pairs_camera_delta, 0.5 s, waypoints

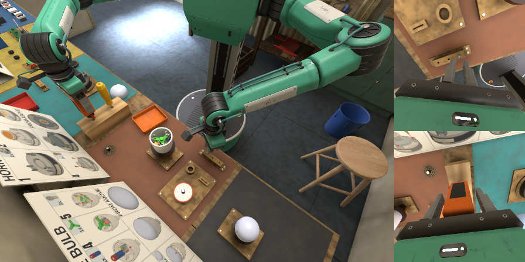R -397 -94 648, -3 56 83, -78 -53 33, 70. L 44 59 677, -3 56 83, -33 -79 52, 17. Base. Camera 657, 3 -56 -83

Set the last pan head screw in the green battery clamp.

R: position x=+0 y=+0 z=+0 | L: position x=-1 y=+13 z=+20 | base forward=+0 left=+0 turn_left=+0.0
